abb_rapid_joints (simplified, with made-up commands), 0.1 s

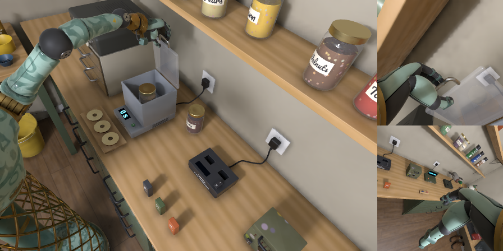R joints 161 -14 -75 55 59 -104 -41, 348 -253 525, 0 0 -100, 100 0 0, 81, tips 13 -10 103, 18 89 104, 3 90 105. L joints 140 12 -65 70 -123 24 149, 425 569 365, 23 32 -92, -54 -74 -40, 32, tips 13 -15 104, 18 -59 105, 3 -60 105. Torso joints 780. Camera 592 -220 838, -3 64 -76, 99 14 8
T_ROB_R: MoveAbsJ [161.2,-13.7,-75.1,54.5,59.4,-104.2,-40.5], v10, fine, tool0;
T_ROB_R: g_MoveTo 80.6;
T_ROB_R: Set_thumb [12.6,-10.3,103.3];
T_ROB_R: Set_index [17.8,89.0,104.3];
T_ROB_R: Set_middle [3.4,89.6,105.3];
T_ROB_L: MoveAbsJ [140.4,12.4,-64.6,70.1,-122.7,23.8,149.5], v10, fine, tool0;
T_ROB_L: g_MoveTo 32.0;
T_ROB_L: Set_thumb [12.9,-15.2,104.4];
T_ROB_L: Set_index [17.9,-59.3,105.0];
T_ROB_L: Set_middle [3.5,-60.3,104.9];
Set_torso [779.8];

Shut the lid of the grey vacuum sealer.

T_ROB_R: MoveAbsJ [161.4,-13.5,-75.2,54.7,59.3,-104.2,-40.8], v20, fine, tool0;
T_ROB_L: MoveAbsJ [141.2,13.8,-60.2,73.7,-120.2,17.9,144.1], v200, fine, tool0;
T_ROB_L: g_MoveTo 23.1;
T_ROB_L: Set_thumb [12.8,-16.2,104.4];
T_ROB_L: Set_index [17.9,-60.3,105.0];
T_ROB_L: Set_middle [3.5,-60.3,105.9];
